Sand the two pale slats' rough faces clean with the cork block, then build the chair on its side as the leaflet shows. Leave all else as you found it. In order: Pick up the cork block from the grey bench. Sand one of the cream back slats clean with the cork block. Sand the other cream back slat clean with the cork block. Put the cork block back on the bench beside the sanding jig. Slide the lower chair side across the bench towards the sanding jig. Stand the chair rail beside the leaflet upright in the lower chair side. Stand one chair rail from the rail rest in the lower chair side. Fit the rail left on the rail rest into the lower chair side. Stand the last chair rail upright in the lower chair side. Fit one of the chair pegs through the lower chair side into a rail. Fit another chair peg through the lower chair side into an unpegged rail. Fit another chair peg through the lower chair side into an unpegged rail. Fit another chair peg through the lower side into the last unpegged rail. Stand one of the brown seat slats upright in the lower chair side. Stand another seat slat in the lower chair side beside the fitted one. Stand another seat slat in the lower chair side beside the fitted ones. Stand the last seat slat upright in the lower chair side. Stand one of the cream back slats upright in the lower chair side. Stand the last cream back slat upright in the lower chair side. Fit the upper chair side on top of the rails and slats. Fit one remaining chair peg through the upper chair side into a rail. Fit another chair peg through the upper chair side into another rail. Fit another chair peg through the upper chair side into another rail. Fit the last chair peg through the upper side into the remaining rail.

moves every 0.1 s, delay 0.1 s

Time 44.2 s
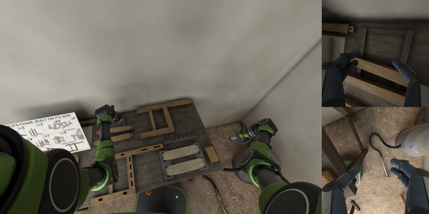C555 R632729336500600500600500501068t500457646i512542647m488542647e595641277 L405724371456588518587538532096t500558646i512444647m488444648e440656274 E508555

L433500505504494513500i500490499m500490499
L434501505503494513500
L434500505504494514500
L434501504504494514500
L437500503504494513500
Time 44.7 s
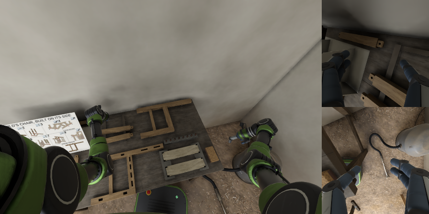C555 R632729336500600500600500501068t500457646i512542647m488542647e595641277 L377724373438577517575551541116t500567646i512434647m488434647e434653280 E508555

L456500502502496509500
L477499501
L493499500
hold
hold
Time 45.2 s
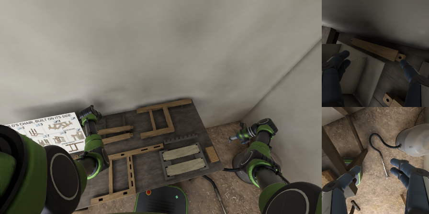C555 R632729336500600500600500501068t500457646i512542647m488542647e595641277 L365724374432572516570556544116t500567646i512434647m488434647e430651283 E508555

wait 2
L499500499
L497501500501499500500
L495501501
L493501502
L493501502
